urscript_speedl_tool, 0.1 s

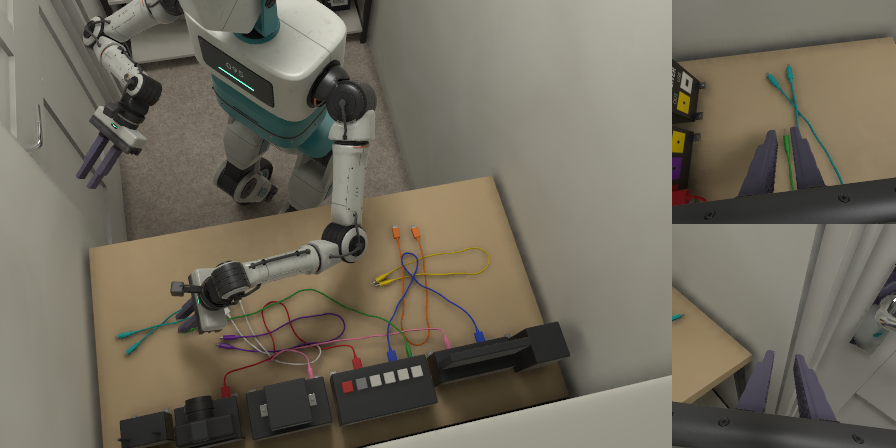R -523 1306 628, -57 50 -65, -76 0 65, 28. L -273 1348 294, -49 86 -14, -26 0 96, 19. Base. Camera 2255, 5 93 37, 100 -5 0

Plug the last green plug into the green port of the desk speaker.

speedl(in_tool([0.000, 0.000, 0.000, 0.00, 0.00, 0.00]), a=5) # right
rq_move(200) # right
speedl(in_tool([-0.024, -0.002, 0.032, 0.00, 0.00, 0.00]), a=5) # left
rq_move(216) # left
set_base([0.000, 0.000, 0.00])
